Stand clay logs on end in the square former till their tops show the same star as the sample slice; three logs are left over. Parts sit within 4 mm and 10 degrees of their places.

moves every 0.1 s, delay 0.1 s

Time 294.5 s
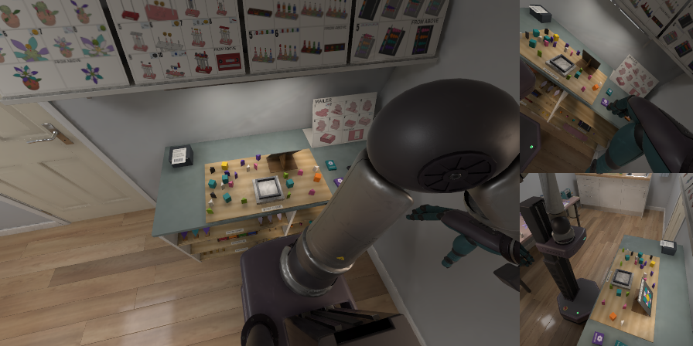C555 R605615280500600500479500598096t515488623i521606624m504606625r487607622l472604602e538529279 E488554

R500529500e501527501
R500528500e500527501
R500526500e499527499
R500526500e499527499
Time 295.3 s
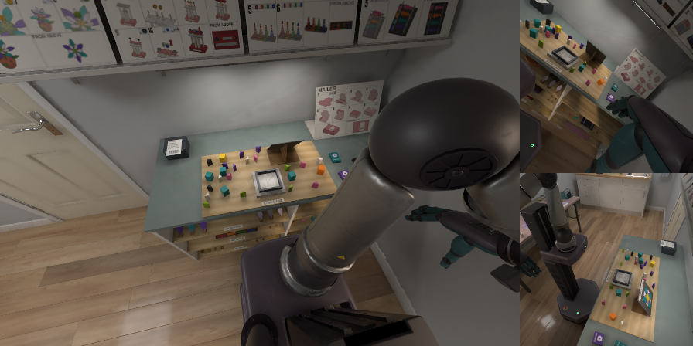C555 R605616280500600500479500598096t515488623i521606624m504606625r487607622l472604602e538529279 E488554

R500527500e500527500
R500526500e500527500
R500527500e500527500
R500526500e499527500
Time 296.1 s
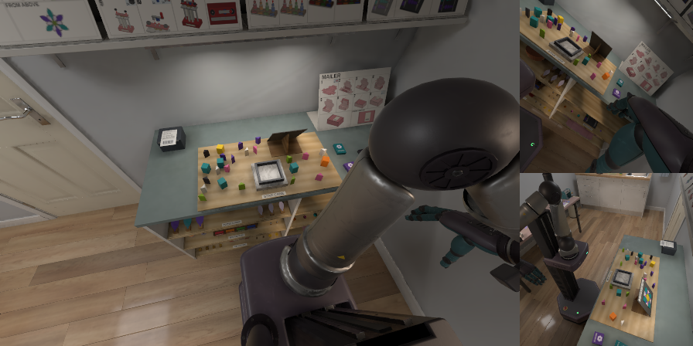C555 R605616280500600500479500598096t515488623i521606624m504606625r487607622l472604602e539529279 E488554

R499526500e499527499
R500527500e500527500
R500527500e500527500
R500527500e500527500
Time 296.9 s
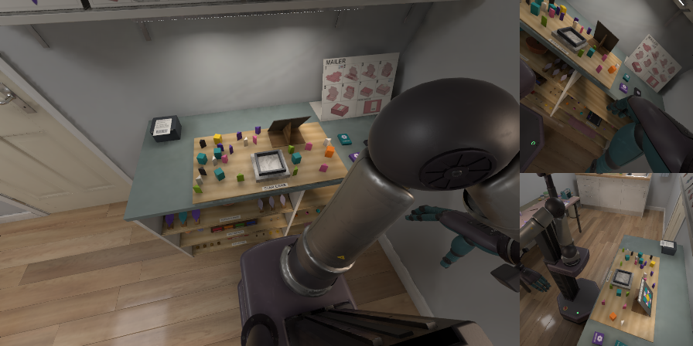C555 R605616280500600500479500598096t515488623i521606624m504606625r487607622l472604602e538529279 E488554

R500525500e498527498
R500520500e496527495
R500515500e496521496
R499510500e497513497
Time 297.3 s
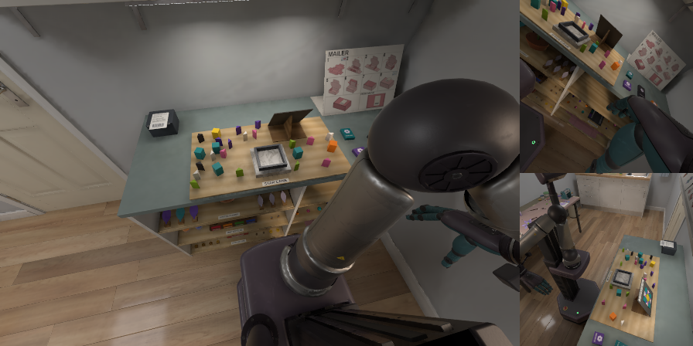C555 R605614280500600500479500598096t515488623i521606624m504606625r487607622l472604602e538529278 E488554

Re499506499
hold
hold
R500501500
hold
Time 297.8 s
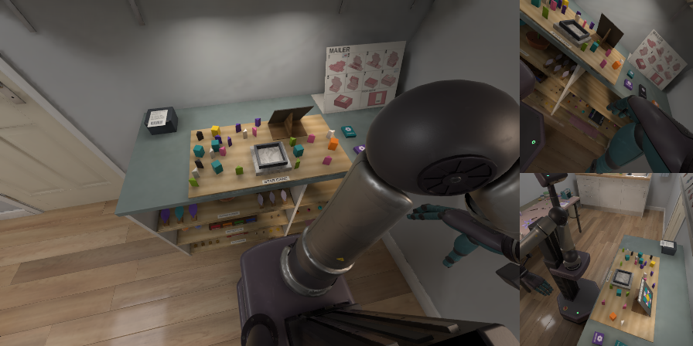C555 R605614280500600500479500598096t515488623i521606624m504606625r487607622l472604602e537529278 E488554

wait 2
Rr500497501
Ri501500500m501500500r500476499l501488505
R500500500i502500500m502500500r501442481l504457504
Ri502500500r502442455l507438480
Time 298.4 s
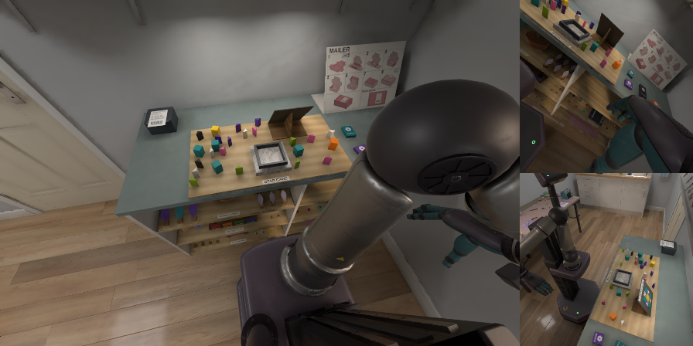C555 R605614280500600500479500598096t515488623i522605624m505606625r487574619l473585609e537529278 E488554

Rr502465452l505453456
Rr501491470l502481458
Rl501499480
Rl500501493
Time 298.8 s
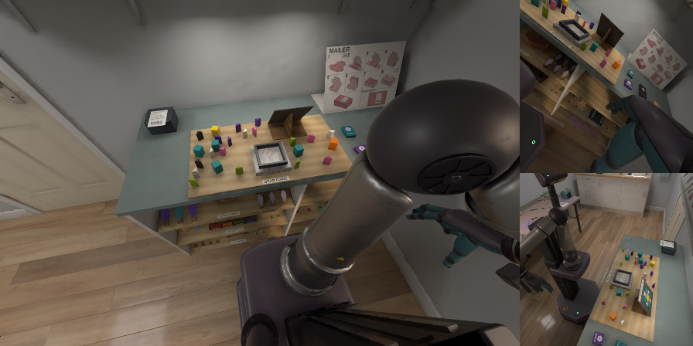C555 R605614280500600500479500598096t515488623i523606624m506606625r490539571l478538563e537529278 E488554

Rr501500498l500501497
R502500503500500499500r501500498l501500498
R505501509500500498500r500501496l501500499
R510502517500499496500
R516503528501499494500
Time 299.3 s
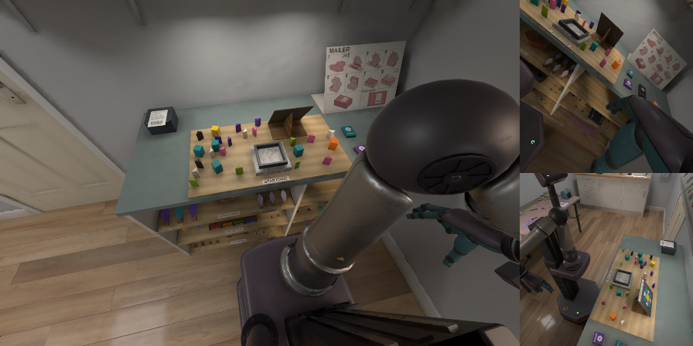C555 R606614282501600500479500598096t515488623i523606624m506606625r490540567l479539560e537529278 E488554

R521503539502499491500e500500502
R524503551502499489500e499500501
R525502563504499487500e498500501
R524501575505500486500e498500504
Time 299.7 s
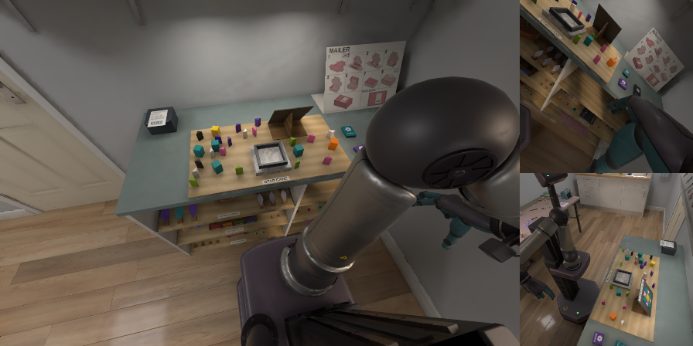C555 R613615295511599502478501598096t515488623i523606624m506606625r490540566l479539560e538529280 E488554

R521499588507501486500e498501505
R515497599509501486500e498501506
R506494609512502487500e498501506
R494491616514504488500e497501506
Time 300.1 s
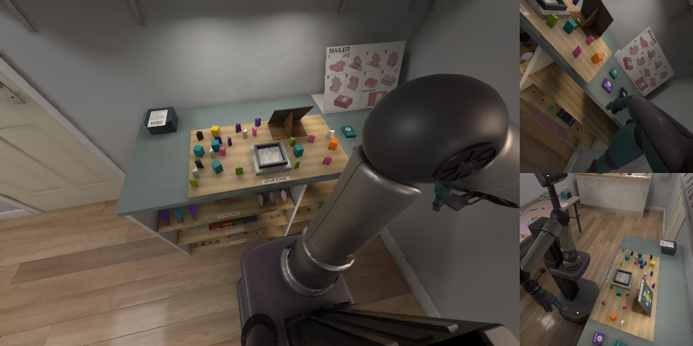C555 R621615324526596509479497598096t515488623i523606624m506606625r490540566l479539560e537530282 E488554

R481488620516505490500e496501507
R465487621517506493500e495501508
R450487619517508497500e495501509
R434488613517509501500e495501509
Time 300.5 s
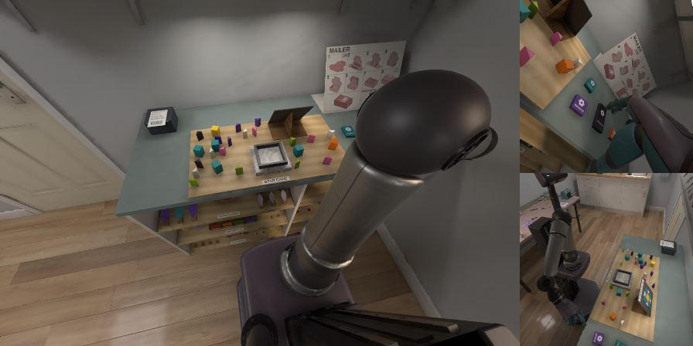C555 R615612364536591522483483597096t515488623i523606624m506606625r490540566l479539560e536530285 E488554

R419490603516510504500e494502509
R406493590514511508500e493502509
R394498575511512511500e493502509
R385502559508512514500e492502509
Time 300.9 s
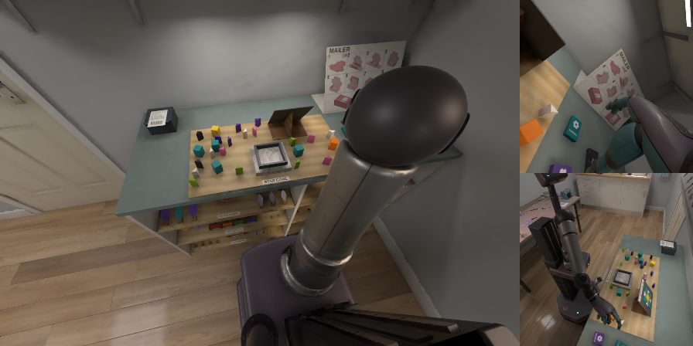C555 R589609398535588533496466594096t515488623i523606624m506606625r490540566l479539560e534531288 E488554

R385506541504513516500e492502509
R411507524501519516500e493503512
R459507509499530516500
R505508498498540516500
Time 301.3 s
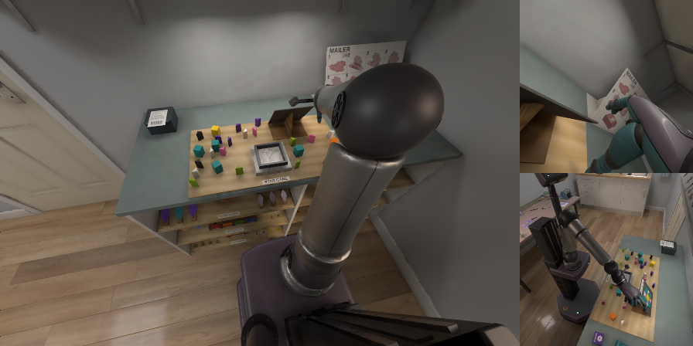C555 R555611412525591532519463591096t515488623i523606624m506606625r490540566l479539560e532532292 E488554

R525508491498544516500
R520509488497543516500
R507509486497540515500
R496509485496536514500
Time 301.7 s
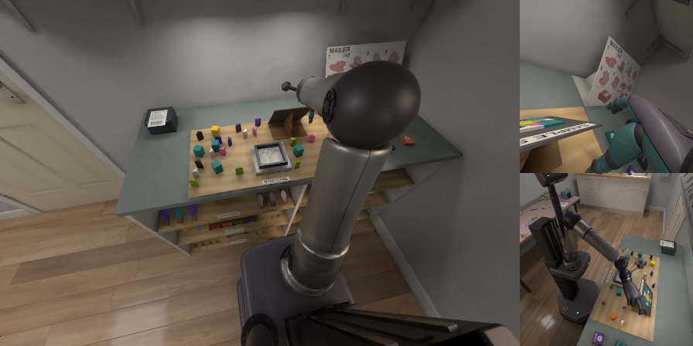C555 R560614409520596518565473571096t515488623i523606624m506606625r490540566l479539560e531534298 E488554

R489509484495532513500
R485508484495528512500
R483508484495524511500
R484506485495520509500
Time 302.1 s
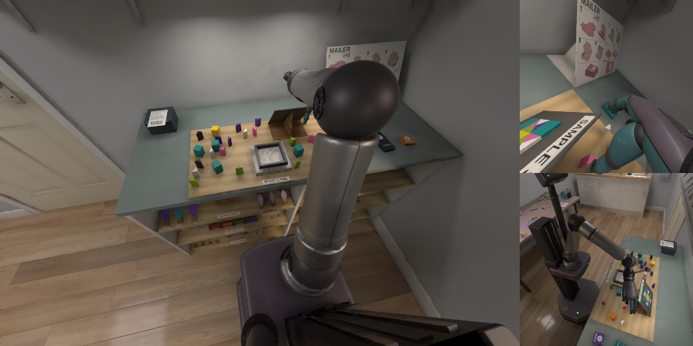C555 R556617403510599508589488543096t515488623i523606624m506606625r490540566l479539560e529536303 E488554

R485506486495517508500e493505509
R487504489495513506500e493504507
R490502491496509504500
R494501494498505503500
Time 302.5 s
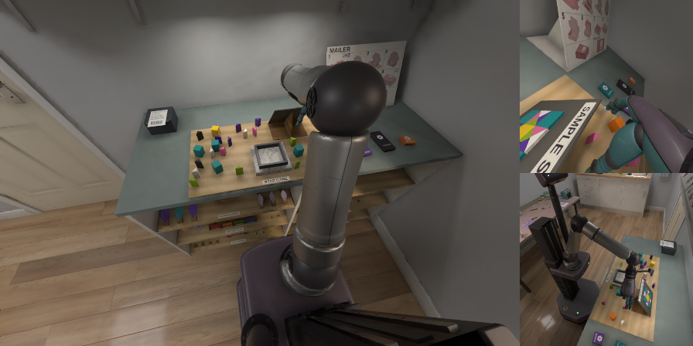C555 R550619399502600502597498526096t515488623i523606624m506606625r490540566l479539560e527537305 E488554

R498500497499503502500
hold
R500500499
hold
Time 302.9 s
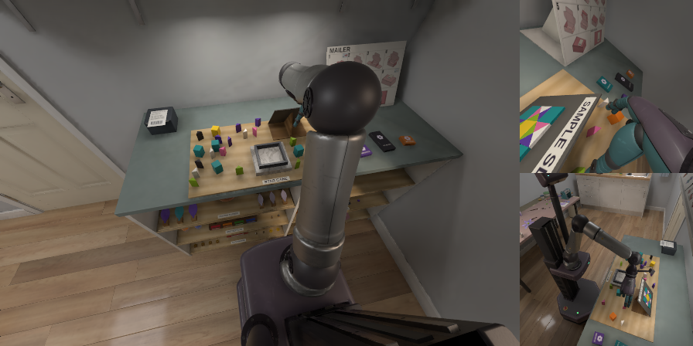C555 R549620398500600500597500522096t515488623i523606624m506606625r490540566l479539560e527537306 E488554

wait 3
R501499499
R501498498
hold
hold
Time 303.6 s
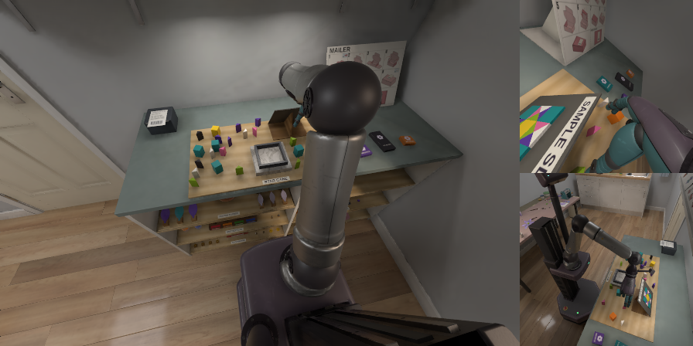C555 R549619398500600500597500523096t515488623i523606624m506606625r490540566l479539560e527537305 E488554

hold
Rt500501500i500499500m500499500
R499498496t500512501i500485501m500488500
R497497492500499500500i500485501
R495496487t500513501i500488500m500488500
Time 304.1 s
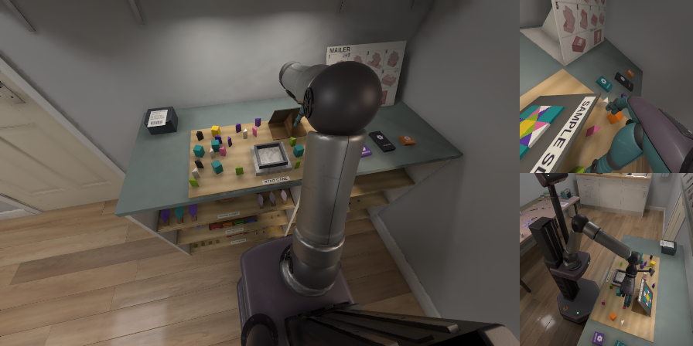C555 R549619397500600500597500523087t515495624i523595626m506599625r490540566l479539560e527537304 E488554

R493496484500498500500t500511500m500488500
R491497478500497500500t500505500i500495500m500490500
R488499473500496500500t500505500i500495500m500495500
R487503471500495500500t500505500i500498500
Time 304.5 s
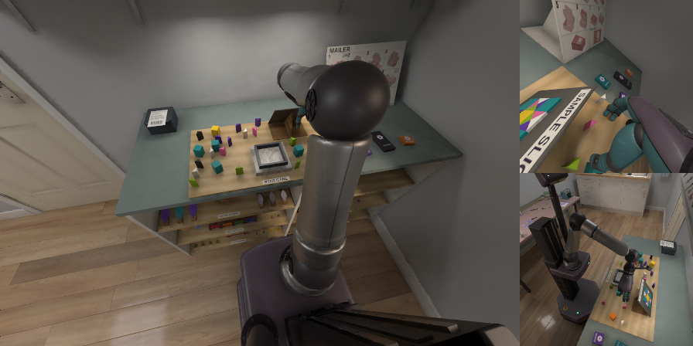C555 R546618392500600500597500525064t515506624i523586625m506585625r490540566l479539560e527534298 E488554

R487508471500495500500t501516499i500493500m500494499r500500498l500500498
R489514473500495499500t500503500i500497500m500497500r500500499l500500499
R490518476500495500500t500497500i501500500m501500500r500500501l500500501
R493519481500496500500r500500501l500500501
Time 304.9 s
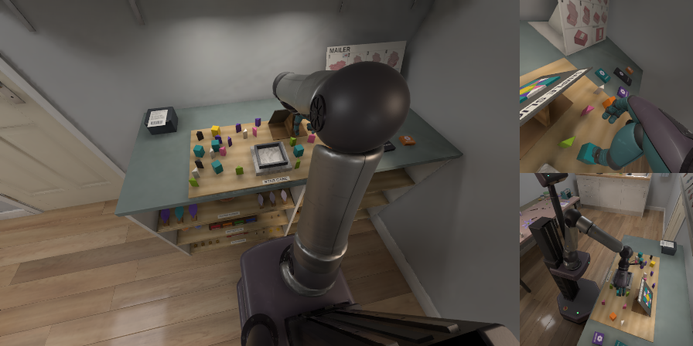C555 R542621383500600500595499531051t515515624i523581625m506581625r490540565l479539559e527532291 E488554

R495518487499497500500i500502500m500502500
R497516492500498500500
R499514496500498500500
R500510498
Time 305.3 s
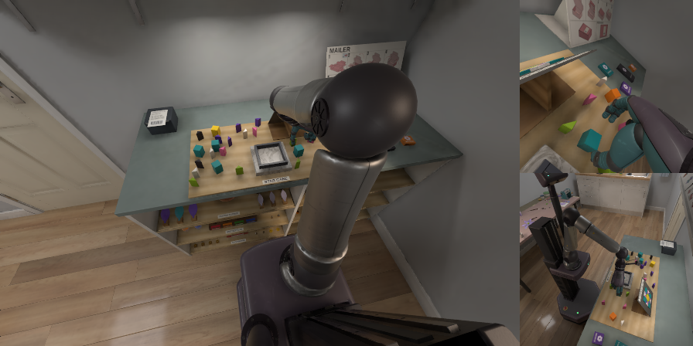C555 R540627379500600500594500534058t515511624i524583625m506583625r490540566l478539560e527532291 E488554

hold
hold
hold
hold
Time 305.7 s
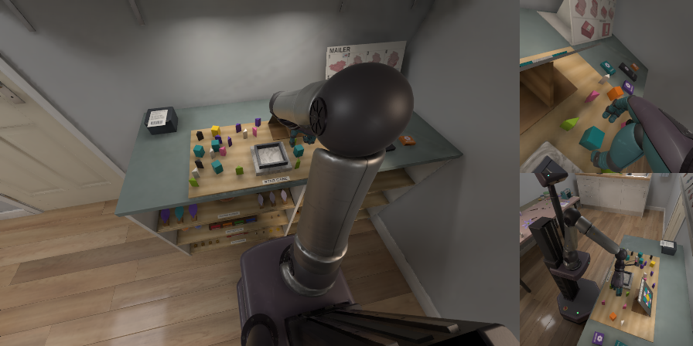C555 R540629378500600500594500535058t515511624i523583625m506584625r490540566l478539560e526532291 E488554

R501502499t500505500i500495500m500495500
R501504499
R501507499t500505500i500495500m500495500
R500508499t500504500i500495500m500495500
R500513499t500504500i500495500m500495500
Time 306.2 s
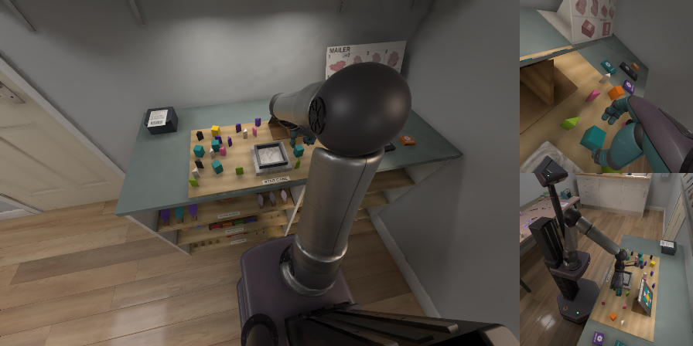C555 R540631379500600500594500535046t515516624i523577625m506577625r490540566l478539560e526532292 E488554

R501516499t500504500i500495500m500495500
R501514499t500504500i500495500m500495500
Rt500504500i500495500m500495500
Rt500504500i500495500m500495500
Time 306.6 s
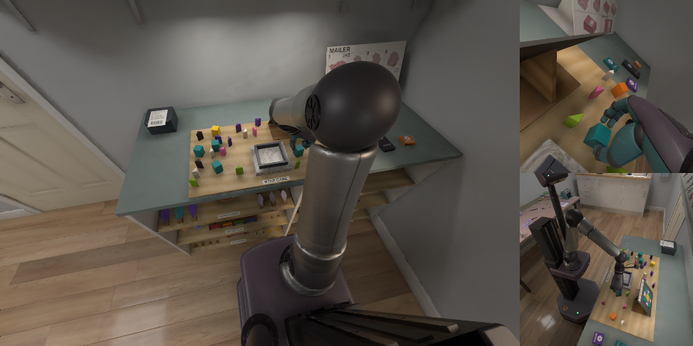C555 R540636378500600500594500535034t515521624i523570625m506570625r490540566l478539560e526533295 E488554

Rt500504500i500495500m500495500
Rt500505500i500495500m500495500
Rt500501500i500499500m500499500
Rt500506499i500498499m500498499r500500499l500500499
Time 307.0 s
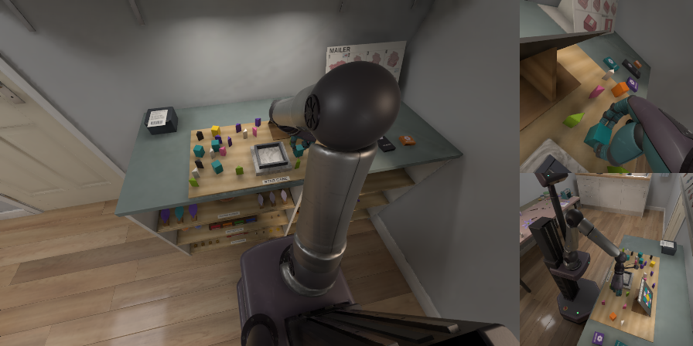C555 R540636379500600500594500535029t515523625i524567626m506567626r490540566l478539560e526533295 E488554

Rt500509498i500497499m500497499r500500497l501500497
Rm500497498
R501498499t501509498i499495499m500495498r500500497l501501497
R501492499i499494499r500500497
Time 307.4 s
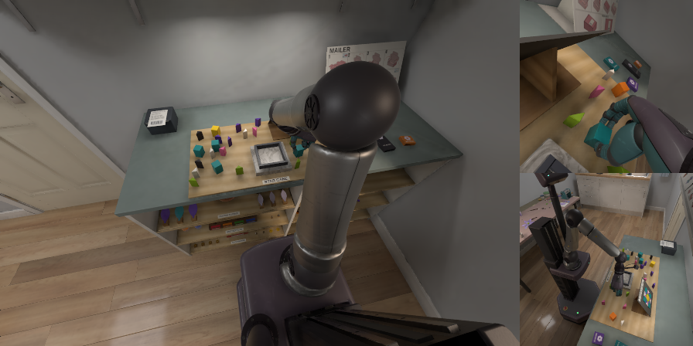C555 R540636378500600500594500535028t515525624i524567625m506567625r490540563l479539556e526533295 E488554

R500483499500501500500r500500497l500500498
R495470495500503500500r500500497l500500498
R487462491500505500500
R475464482500507500500r500501497l500501498
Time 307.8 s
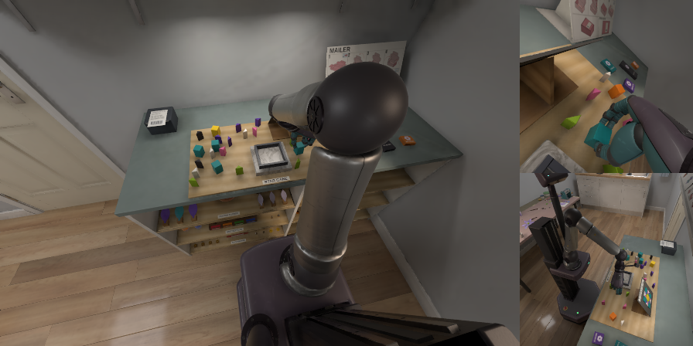C555 R539628377501600500595499532027t515524624i524566626m506567625r490540559l479540554e526531290 E488554

R464473475500508501500
R457486470499509500500
R455495469499508500500t501510498r500501499l500501498
R464502474499506500500
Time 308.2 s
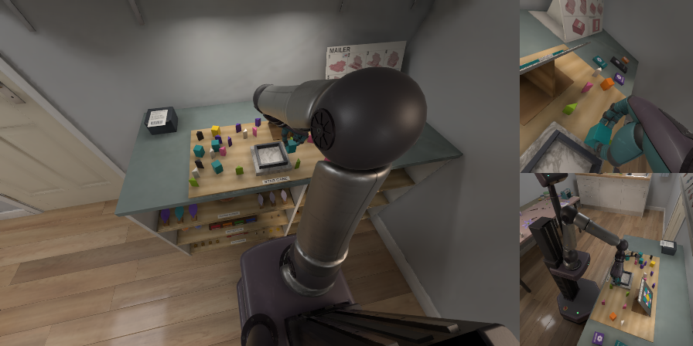C555 R526622369500600500597500523027t515524624i524566626m506567625r490541557l478541552e525530285 E488554

R475505481500504500500
R488504489r499501499
R495502495
hold
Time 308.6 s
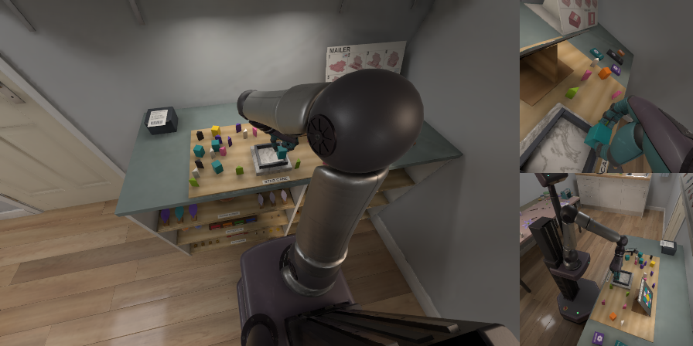C555 R520623364501600500598499520027t515524624i524566626m506567625r490542556l478542551e524530284 E488554

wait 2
R500501500501500501500
R500504500502500501500
R500508500502500501500
R501511499
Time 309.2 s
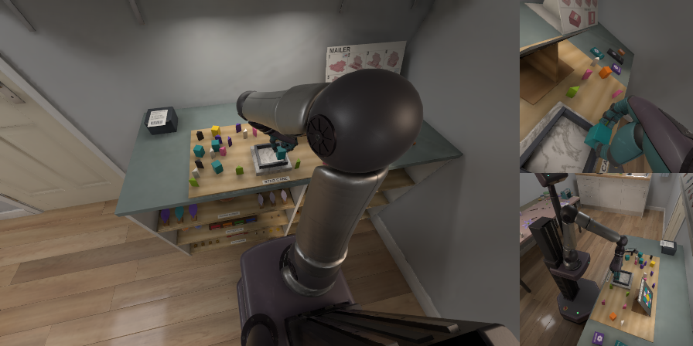C555 R519624364500600501598500520027t515524624i524566626m506567625r490542556l478542551e524530285 E488554

R502512498
R502511498
R502510499
R502508499
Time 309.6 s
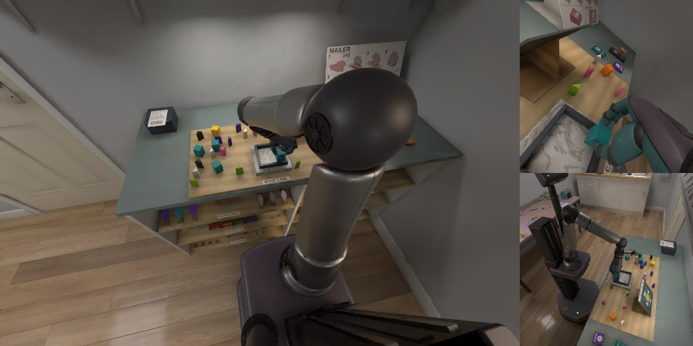C555 R519628364500600502598500520027t515524624i524566626m506567625r490542556l478542551e523530286 E488554

R501506499
hold
hold
R501499499
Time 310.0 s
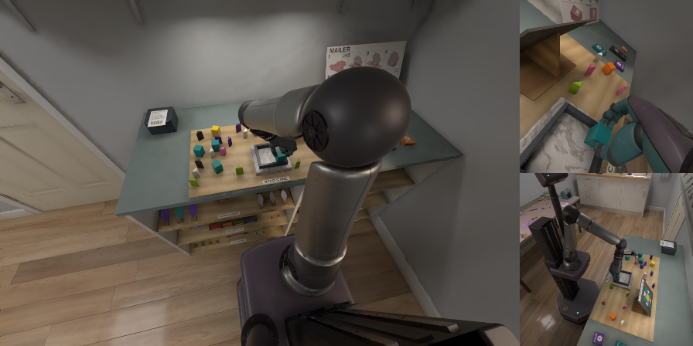C555 R520630364500600502598500520027t515524624i524566626m506567625r490542556l478542551e523531287 E488554

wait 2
Rt501505499i500497499m500498499
Rt500501500i500499500m500499500
Rt500498500i500502500m500502500
Rt500496500i500504500m500504500
Rt500490500i500513500m500511500r500499502l500499501
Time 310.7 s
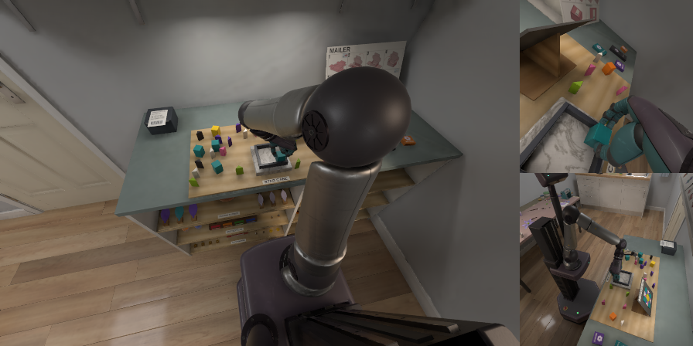C555 R520630364500600502598500520031t515522625i524568626m506568625r490542556l478542551e523531287 E488554

Rt500492500i500510500r501497503l501498505
Rt500496500r500499506l500499504
Rr500500504l501498504
Rt500501500r500499503l501499504
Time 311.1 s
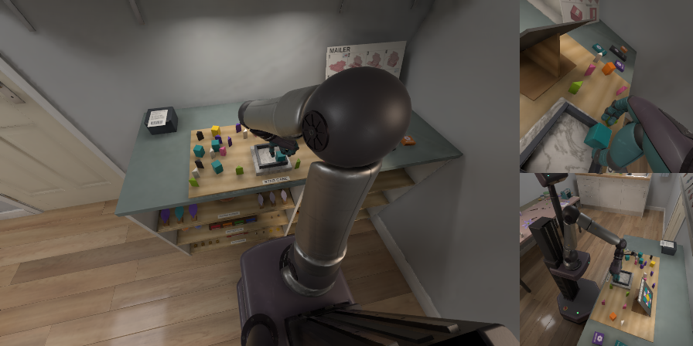C555 R520630364500600502598500520049t515514625i524578626m506578625r490540561l478540555e523531287 E488554

Rr500500502l501499504
R500495500r500500502
R498486500r500500502
R485478504r500500502
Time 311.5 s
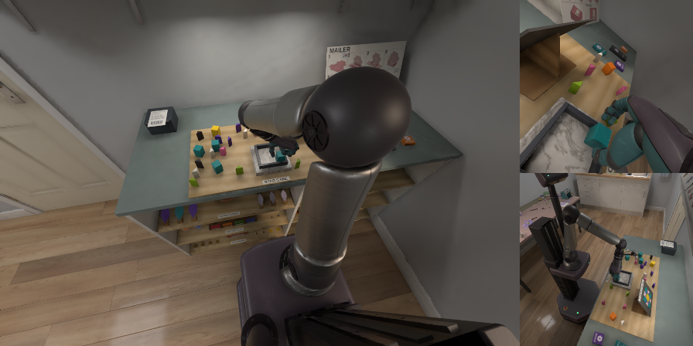C555 R519629364500600502598500520048t515515625i524578626m506578625r490540564l479539559e523531286 E488554

R467475510
R449478516
R438485519500501500500e481511532
R433491520499501500500
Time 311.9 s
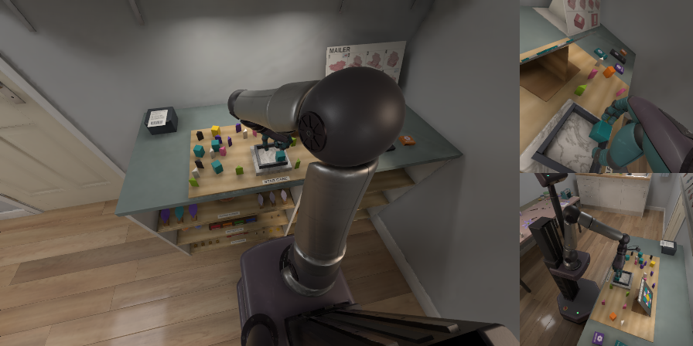C555 R508622368500600502598500520048t515515625i524578626m506578625r490540565l479539559e520532291 E488554

R432495520
R432497521
R432499521
R432502520499501501500
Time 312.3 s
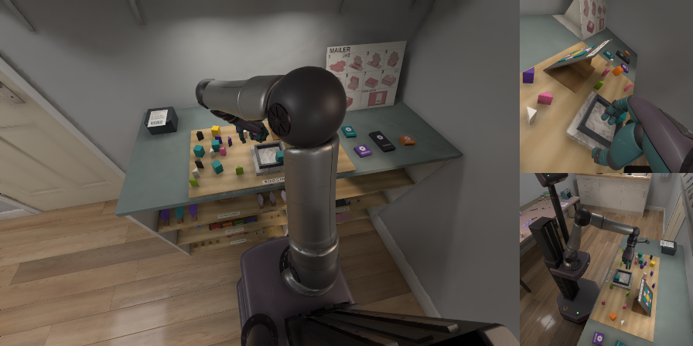C555 R485620375500600501598500519048t515515625i524578626m506578625r490540565l479539559e509539303 E488554

R432505520
R434511520
R436519520
R447525516500500500500
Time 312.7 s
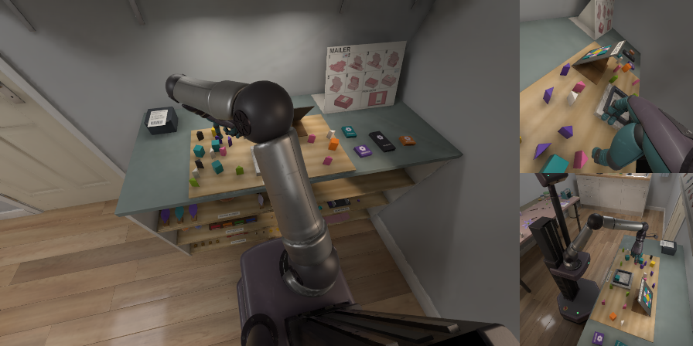C555 R463622382500600500598500518048t515515625i524578626m506578625r490540565l479539559e495552314 E488554

R464528510
R482523505
R493514502
hold
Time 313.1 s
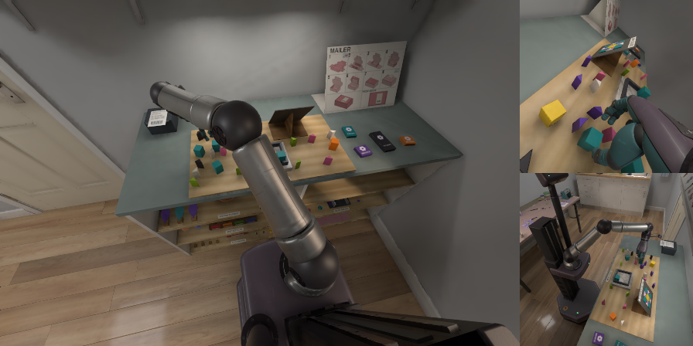C555 R451631385500600499598500518048t515515625i524578626m506578625r490540565l479539559e487561319 E488554

hold
R501500499
hold
R501501499t500505500i500494500m500495500
R501507499500501500500e501504505
